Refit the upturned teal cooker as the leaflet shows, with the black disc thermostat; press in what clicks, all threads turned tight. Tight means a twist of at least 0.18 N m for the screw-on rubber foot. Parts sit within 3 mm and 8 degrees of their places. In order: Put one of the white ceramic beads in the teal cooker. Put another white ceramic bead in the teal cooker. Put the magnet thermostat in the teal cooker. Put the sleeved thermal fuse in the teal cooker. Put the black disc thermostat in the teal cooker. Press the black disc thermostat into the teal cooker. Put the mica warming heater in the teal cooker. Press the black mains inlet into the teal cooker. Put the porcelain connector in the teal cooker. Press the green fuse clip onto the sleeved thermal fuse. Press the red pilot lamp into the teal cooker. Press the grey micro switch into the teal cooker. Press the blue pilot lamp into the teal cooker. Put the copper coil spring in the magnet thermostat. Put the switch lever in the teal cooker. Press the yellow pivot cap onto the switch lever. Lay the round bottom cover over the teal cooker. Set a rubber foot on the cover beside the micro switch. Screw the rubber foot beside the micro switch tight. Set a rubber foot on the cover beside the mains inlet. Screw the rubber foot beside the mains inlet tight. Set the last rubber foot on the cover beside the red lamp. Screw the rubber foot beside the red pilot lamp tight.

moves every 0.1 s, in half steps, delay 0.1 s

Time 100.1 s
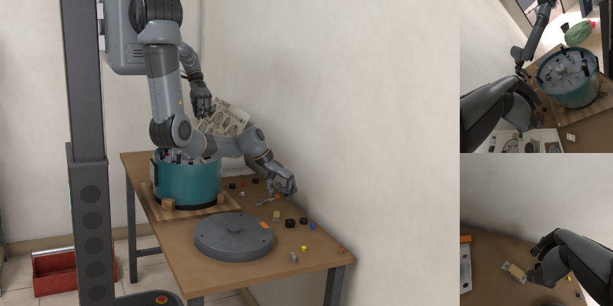C519 R548655576500600499599500485029t517524624i526570625m506570624r487541567e468580516 L473605659501600499447501585017t517470623i525436624m506437624r487460566e391507696

R496524500500502500500e505500504
R497512499
R498502501
hold
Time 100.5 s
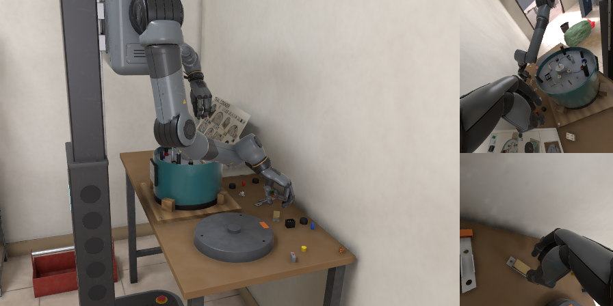C519 R547659576500600499599500483029t517524624i526570625m506570624r487541567e469580517 L473605658501600500447501585017t517470623i525436624m506437624r487460566e391507696

hold
R502514503
R503526508503502501500
R503534512e521498515
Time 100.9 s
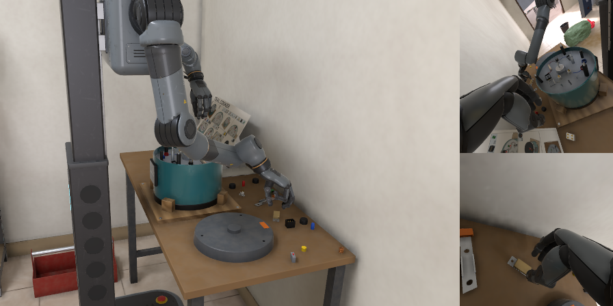C519 R548661577500600500599500483029t517524624i526570625m506570624r487541567e469580518 L473605658501600500447500585017t517470623i525436624m506437624r487460566e391507696

R502536511e530494509
R502532503e523496509
R502524499
R500516500
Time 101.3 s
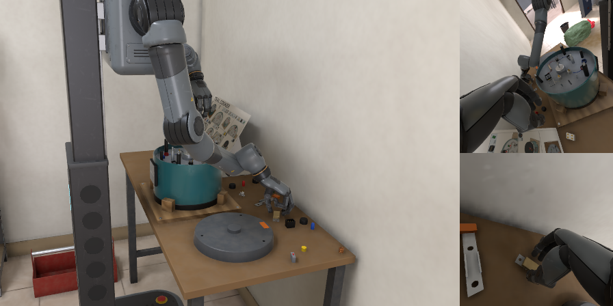C519 R548669579499600500598501482029t517524624i526570625m506570624r487541567e474579521 L473605659501600500447500585017t517470623i525436624m506437624r487460566e391507696

R500508500
hold
hold
Rt500503500i500498500m500498500
Rt500505500i500495500m500496500
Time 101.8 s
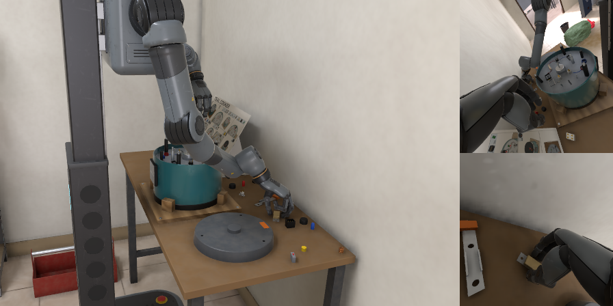C519 R548670579499600501598501482028t517525624i526569625m506570624r487541567e475579522 L473605658501600500447501585017t517470623i525436624m506437624r487460566e391507696

R500500500t500505500m500496500
Rt500505500i500495500m500496500
Rt500505500i500495500m500496500
Rt500499500i500501500m500496500
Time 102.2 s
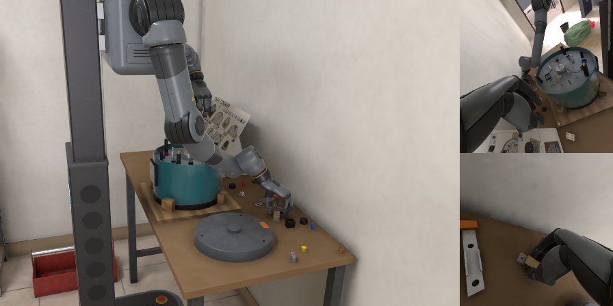C519 R548670579499600501598501482020t517529624i525565625m506566624r487541567e475579522 L473605658501600500447501585017t517470623i525436624m506437624r487460566e391507696

Rt500505498i500498499m500499499r500500499
Rt501511497i500496499m500498499r500500497
Rt501515496i499493498m500496498
Rm500495498r500500497
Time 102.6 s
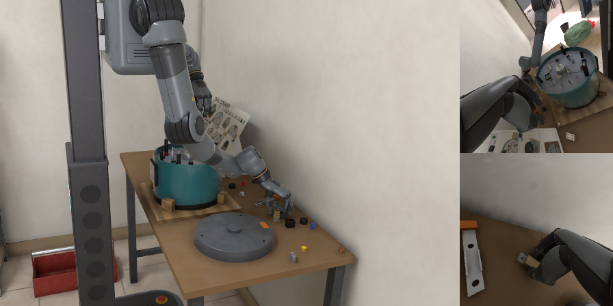C519 R548670579499600501598501482018t517531623i525565625m506565624r487541564e475579522 L473605658501600500447501585017t517470623i525436624m506437624r487460566e391507696

Ri499492498m500494498r500500497
Rr500500497
Rr500500497
R500496500
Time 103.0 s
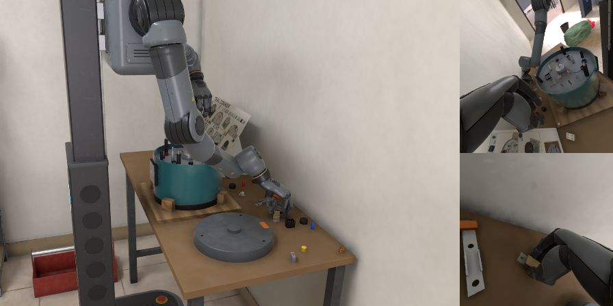C519 R548670579499600501598501482017t516531623i525564625m506565624r487541561e475579522 L473605658501600500447501585017t517470623i525436624m506437624r487460566e391507696

R500478500t502513496r500501497
R497456499
R491434504500496500500
R482418509500488500500r500501498
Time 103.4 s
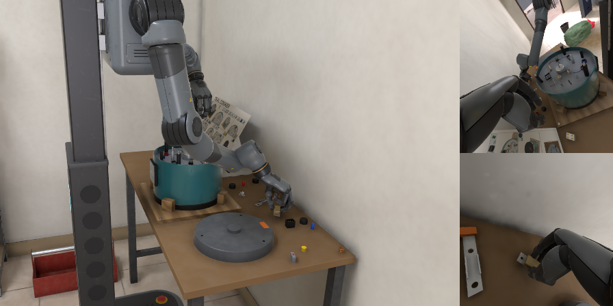C519 R548663579500600501599501483017t516531623i525564625m506565624r487542558e473579520 L473605659500600500447501585017t517470623i525436624m506437624r487460566e391507696

R469412515498480501500e482496454
R456416521498472501500e486494452
R450424525500466500500
R446432528500464500500
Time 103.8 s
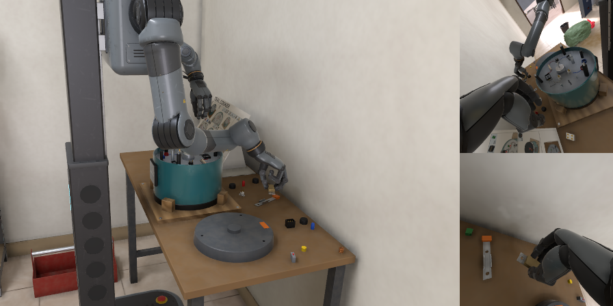C519 R539642584500600501600500504017t516531623i525564625m506565624r486542556e468578508 L473605658501600500447501585017t517470623i525436624m506437624r487460566e391507696

R445442526498464501500
R448446527498464501500
R448450527501464502500
R448456527501464502500e510488472
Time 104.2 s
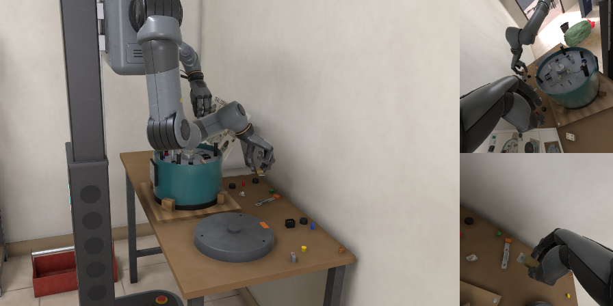C519 R528629590499600500595500531017t517531623i525564625m506565624r486542556e467577501 L473605658501600500447501585017t517470623i525436624m506437624r487460566e391507696

R450460525500464500500
R450462525500464500500
R448464527501466502500
R448466527501466502500
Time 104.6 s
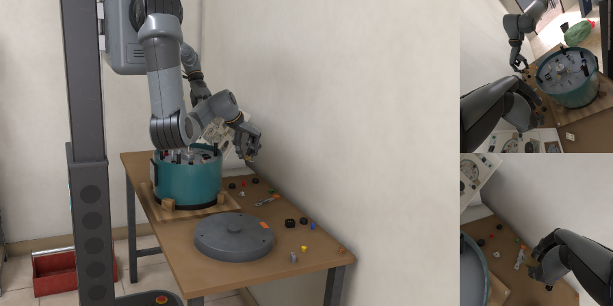C519 R516621596499600501583500556017t517531623i525564625m506565624r486542556e470574497 L473605658501600500447500585017t517470623i525436624m506437624r487460566e391507696

R450468525500464500500
R448470527500464500500
R448474527500464500500
R448476527500464500500
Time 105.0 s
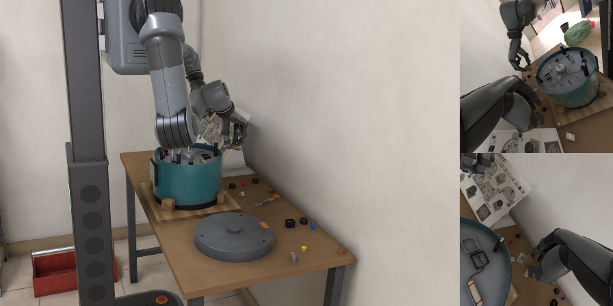C519 R505614602500600500565500576017t517531623i525564625m506565624r486542556e474573496 L473605658501600500447501585017t517470623i525436624m506437624r487460566e391507696

R448476527500464500500
R450480525499464503500e534494509
R450484525499464503500t503512497e536494512
R450488525500464500500
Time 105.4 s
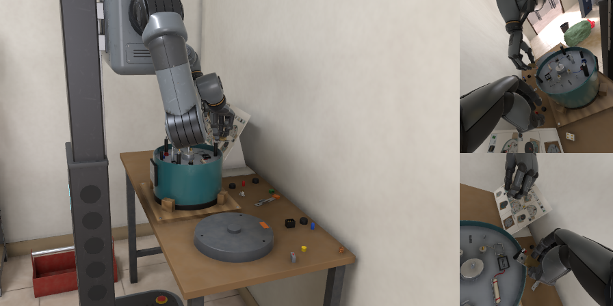C519 R495610608499600500544500590017t517531623i525564625m506565624r486542556e478572497 L473605658501600500447501585017t517470623i525436624m506437624r487460566e391507696

R451492527500466500500
R449498528500466500500
R450504525501464502500
R450510525501464502500
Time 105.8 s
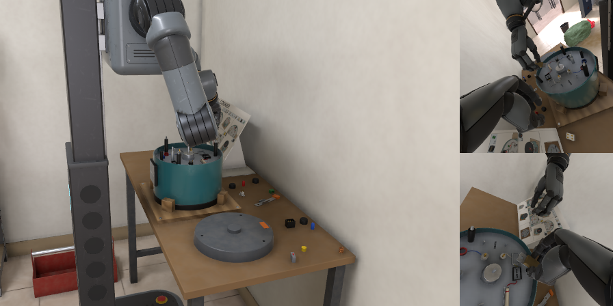C519 R484609614500600500519500598017t518530624i525564625m506564624r486542556e484572501 L473605658501600500447500585017t517470623i525436624m506437624r487460566e391507696

R450514525500464500500
R448516527500464500500
R451520527500464500500
R453524526501466502500
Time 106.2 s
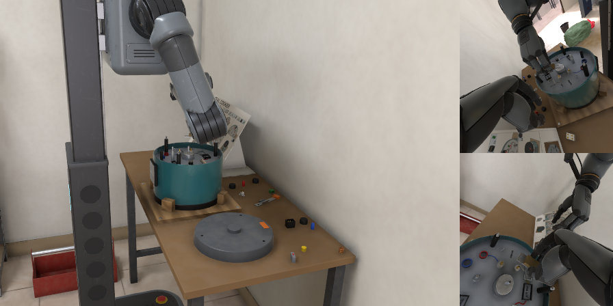C519 R471613621500600500487500599017t518530624i525564625m506564624r486542556e491572510 L473605658501600500447500585017t517470623i525436624m506437624r487460566e391507696

R453530523501468502500
R458534520500470500500
R472536516500480500500t500513497
R485536510500490500500
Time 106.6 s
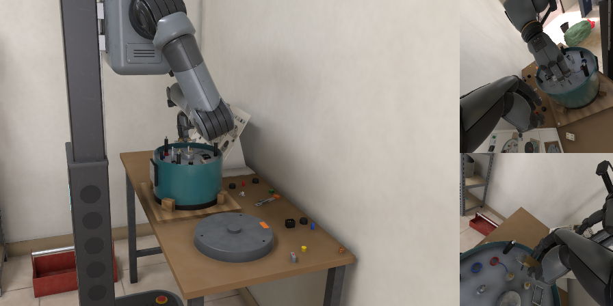C519 R462620626499600500466500594017t517530624i525564625m506564624r486542556e494572518 L473605659501600500447500585017t517470623i525436624m506437624r487460566e391507696

R492524503501496502500 L500500500
R497506499501498502500
hold
hold
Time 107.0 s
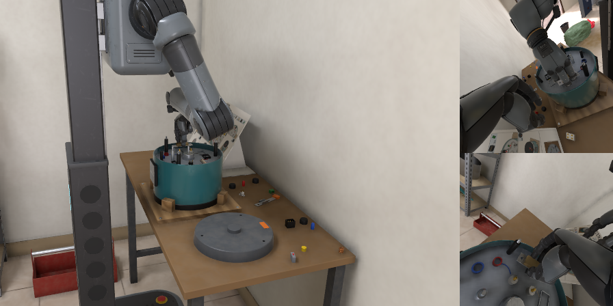C519 R461623626499600501464499593017t516530624i525564625m506564624r486542556e494572518 L473605659501600500447500585017t517470623i525436624m506437624r487460566e391507696

R503504501502502499500
R501508502503504498500
R500508500
R499506498
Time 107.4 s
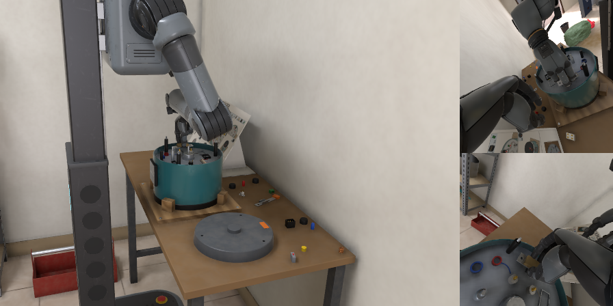C519 R461624626500600502466498594017t516530624i525564625m506564624r486542556e492573517 L473605659501600500447501585017t517470623i525436624m506437624r487460566e391507696

R500506500
R500506500
R500504500
R500504500
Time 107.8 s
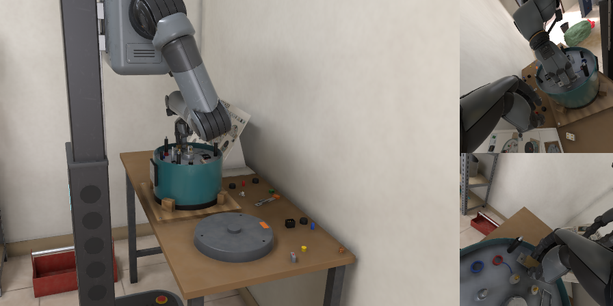C519 R461625626500600502466498594017t516530624i525564625m506564624r486542556e492573517 L473605659501600500447501585017t517470623i525436624m506437624r487460566e391507696

R500504500
hold
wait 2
R500504500t502513496
R500508500
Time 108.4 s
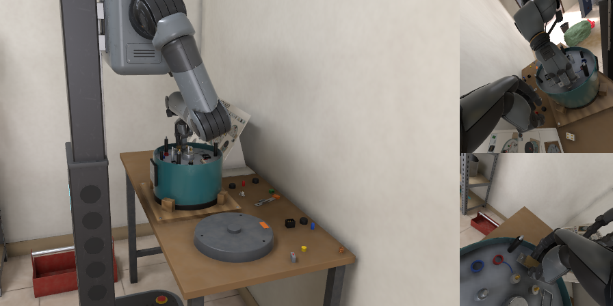C519 R461626626500600502466498594017t516530624i525564625m506564624r486542556e492573517 L473605659501600500447501585017t517470623i525436624m506437624r487460566e391507696

R500510500
R500510500
R500508500
R501506497t502510497i500495498m500496498
